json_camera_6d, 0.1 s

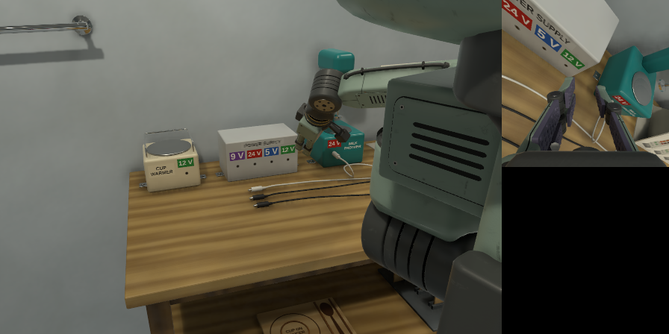R 149 -65 1025, -3 36 93, 59 -75 31, 30. Base. Camera 458, -3 -92 -39
{"arm": {"position": [0.149, -0.065, 1.025], "rotation": [-0.807, -0.558, 0.191, 0.589, -0.745, 0.312], "gripper": 0.030}, "base": [0.000, 0.000, 0.000]}

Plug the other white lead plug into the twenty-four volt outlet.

{"arm": {"position": [0.122, -0.059, 1.016], "rotation": [-0.889, -0.444, 0.109, 0.452, -0.817, 0.358], "gripper": 0.030}, "base": [0.000, 0.000, 0.000]}
